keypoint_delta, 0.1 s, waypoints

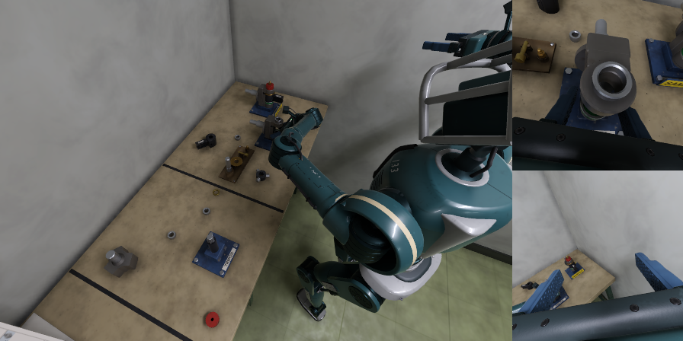R 565 331 750, -51 29 81, 85 2 52, 110. L 99 748 788, -61 70 36, 52 1 85, 60. Base. Camera 819, 0 80 60, 100 0 0

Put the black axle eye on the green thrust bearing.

R500500500 L508499494501500501500500501 B500500499
